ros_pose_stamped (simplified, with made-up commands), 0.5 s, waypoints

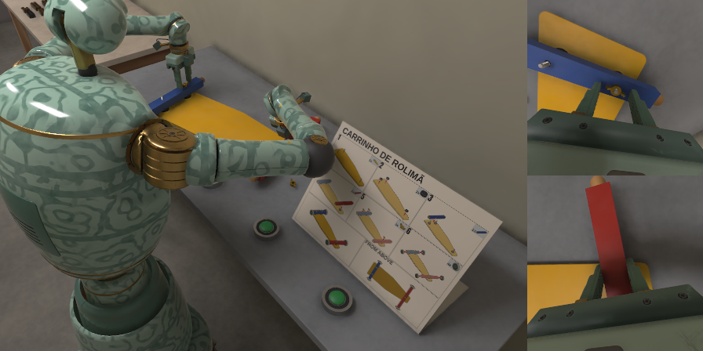R 615 -193 847, 45 2 -89, 4 -100 0, 37. L 611 308 877, 0 -1 -100, 98 19 0, 48. Base. Camera -288 -768 1648, 59 46 -67, 62 -79 1
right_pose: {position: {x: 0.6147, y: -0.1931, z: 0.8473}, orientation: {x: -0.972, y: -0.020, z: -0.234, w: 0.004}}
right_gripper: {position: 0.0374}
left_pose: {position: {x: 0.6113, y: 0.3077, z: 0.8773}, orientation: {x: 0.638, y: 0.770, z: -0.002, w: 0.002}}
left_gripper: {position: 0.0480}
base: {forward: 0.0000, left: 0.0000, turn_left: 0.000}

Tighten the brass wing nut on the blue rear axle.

right_pose: {position: {x: 0.6149, y: -0.1932, z: 0.8474}, orientation: {x: -0.972, y: -0.016, z: -0.236, w: 0.003}}
right_gripper: {position: 0.0002}
left_pose: {position: {x: 0.6120, y: 0.3078, z: 0.8734}, orientation: {x: 0.151, y: 0.988, z: -0.001, w: -0.002}}
base: {forward: 0.0000, left: 0.0001, turn_left: 0.000}
